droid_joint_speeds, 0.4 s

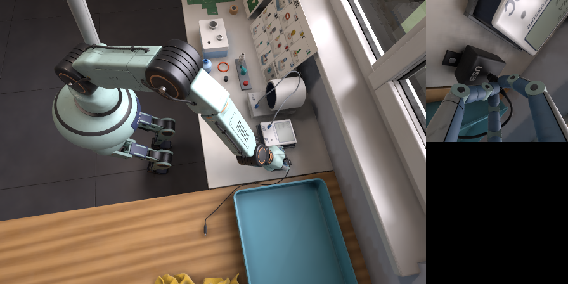R joints 24 47 85 88 26 -112, 655 -199 70, 65 14 -74, 73 15 67, 5, tips 0 -4 141, 13 2 145, -14 2 145. Torso joints 198. Base. Camera 352 -428 913, 2 33 -94, 100 2 3

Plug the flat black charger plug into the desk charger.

[0.00, 0.02, -0.01, 0.02, 0.00, -0.02, 1.00, 0.000, 0.000, 0.000, 0.000, 0.000, 0.000, 0.000, 0.000, 0.000, 0.000, 0.000, 0.000, 0.000]
